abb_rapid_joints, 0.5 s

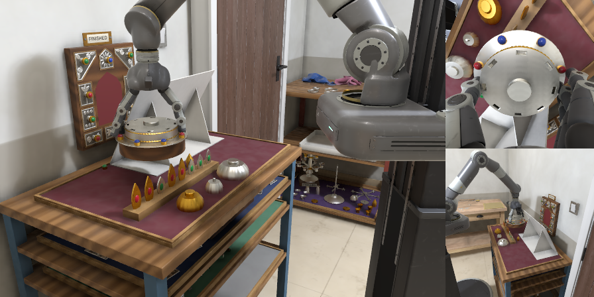R joints 29 34 16 101 -27 55 -29, 596 -160 184, 1 -1 -100, 99 14 1, 139, tips 0 -83 177, 30 96 176, 0 80 179, -30 95 176. Torso joints 863. Base. Camera 380 871 486, 2 -94 -34, -100 -2 0
MoveAbsJ [29.2,33.7,16.2,100.6,-27.0,54.6,-29.3], vmax, fine, tool0;
g_MoveTo 138.9;
Set_thumb [0.0,-82.6,176.8];
Set_index [30.3,96.3,175.8];
Set_middle [0.0,79.6,178.5];
Set_ring [-30.3,94.7,176.3];
Set_torso [862.7];
Set_base [0.0,0.0,0.0];

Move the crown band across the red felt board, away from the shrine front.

MoveAbsJ [42.7,26.8,20.6,112.3,-26.2,50.0,-55.5], vmax, fine, tool0;
g_MoveTo 124.2;
Set_thumb [0.0,-52.5,180.6];
Set_index [30.3,95.3,176.3];
Set_middle [0.0,30.7,179.5];
Set_ring [-30.3,94.6,176.4];
